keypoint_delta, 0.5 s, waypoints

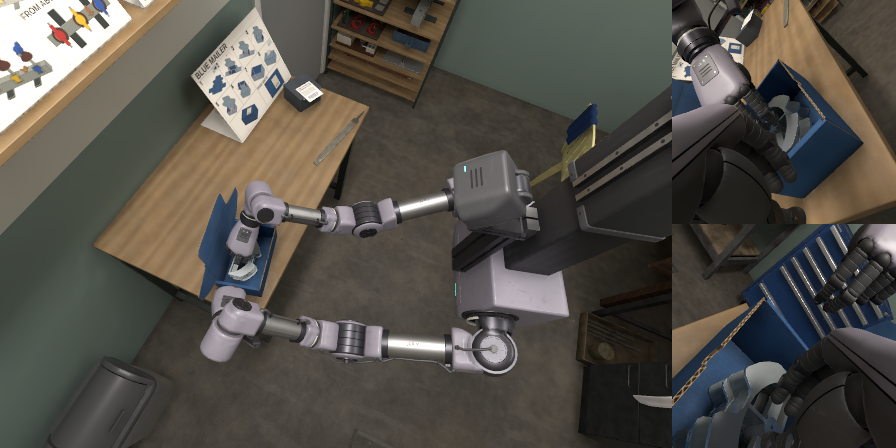R -189 1028 367, -28 96 5, -18 0 -98, 24, tips 15 28 125, 22 68 126, 5 65 126, -11 40 66, -27 38 59. L -194 988 190, -28 96 4, -14 0 -99, 21, tips 15 -29 124, 22 -65 125, 5 -65 125, -11 -40 66, -27 -38 60. Base. Camera 1940, 9 90 42, 99 -10 0

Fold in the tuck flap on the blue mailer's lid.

R500466500499500495501500504t500500500i500497500m500500499r500500500l500500500 L500500500500500495501500504t500500500i500500500m500500500r500500500l500500500 B500500500
